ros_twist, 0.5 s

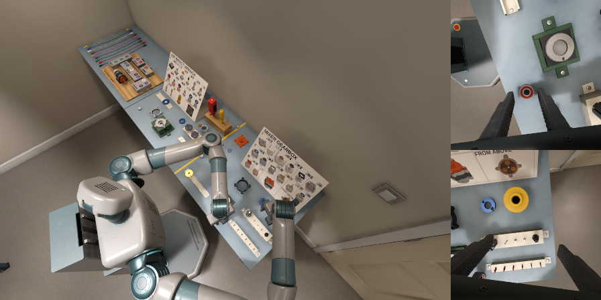R 602 -241 152, 0 0 -100, 0 -100 0, 128. L 406 -109 35, 0 0 -100, 100 9 0, 46. Base. Camera 345 -317 1173, 20 45 -87, 91 -42 -1

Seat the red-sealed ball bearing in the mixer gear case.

right_twist: {linear: {x: 0.000, y: 0.000, z: 0.000}, angular: {x: 0.00, y: 0.00, z: 0.00}}
right_gripper: {position: 0.128}
left_twist: {linear: {x: 0.004, y: 0.001, z: -0.035}, angular: {x: 0.00, y: 0.00, z: 0.00}}
left_gripper: {position: 0.046}
cmd_vel: {linear: {x: 0.000, y: 0.000}, angular: {z: 0.000}}
